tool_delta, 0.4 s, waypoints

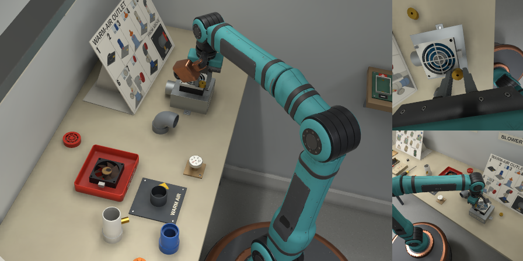R 118 1213 1416, 0 100 0, 98 0 -18, 25. Camera 1326, 6 71 70, 100 -8 0

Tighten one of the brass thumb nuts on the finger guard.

R500500500500500614476
